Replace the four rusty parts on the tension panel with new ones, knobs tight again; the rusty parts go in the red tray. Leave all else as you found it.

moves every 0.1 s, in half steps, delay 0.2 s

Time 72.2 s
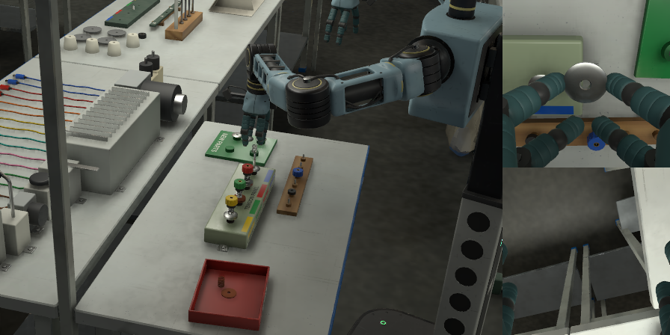C528 R573668786500600500452500412112t519434631i519566631m481566631r481434631e642626817 L513709687499600501522499597027t519521631i519478631m481491628r481512628e539651614

L515522463
L508522482
L503514492
hold
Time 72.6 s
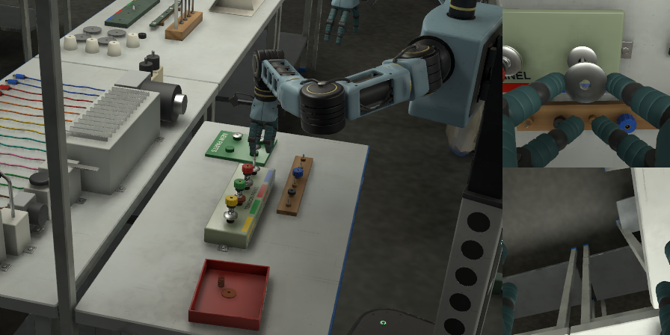C528 R573668786500600500452500412112t519434631i519566631m481566631r481434631e642626817 L517711679500600500522500597027t519521631i519478631m481491628r481512628e543650607

hold
hold
L503502499
L503506499
L503510499
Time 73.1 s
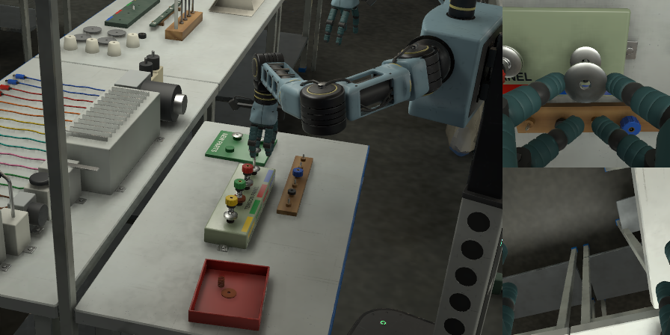C528 R573668786500600500452500412112t519434631i519566631m481566631r481434631e642626817 L517711679500600500522500597027t519521631i519478631m481491628r481512628e544650607

L503512499
hold
hold
L502500501
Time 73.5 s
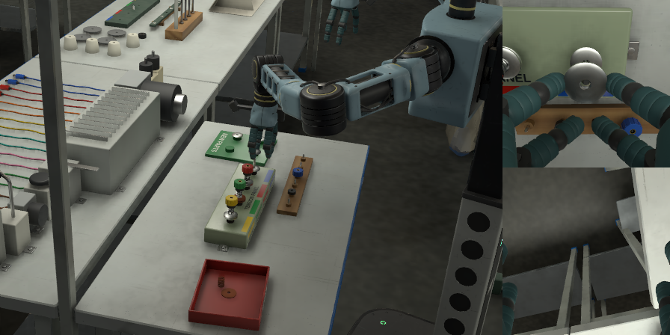C528 R573668786500600500452500412112t519434631i519566631m481566631r481434631e642626817 L517713678500600500522500597027t519521631i519478631m481491628r481512628e544651607

hold
hold
L503512499
L503526499
L503538499
